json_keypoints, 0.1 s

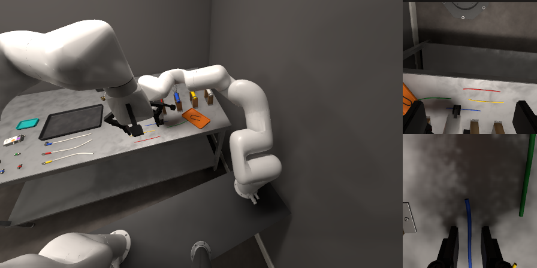R 586 -14 25, 0 0 -100, -99 13 0, 25. L 317 42 291, 0 0 -100, 0 100 0, 89. Camera -34 -29 647, 55 -23 -81, -39 -92 0
{"right": {"points": [586.3, -13.7, 145.2, 608.4, -16.5, 25.1, 563.9, -10.8, 25.2]}, "left": {"points": [317.5, 42.2, 411.1, 317.5, 96.6, 291.1, 317.5, -12.4, 291.1]}}

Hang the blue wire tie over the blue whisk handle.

{"right": {"points": [586.4, -13.8, 143.1, 603.5, -15.8, 23.1, 568.9, -11.4, 23.2]}}
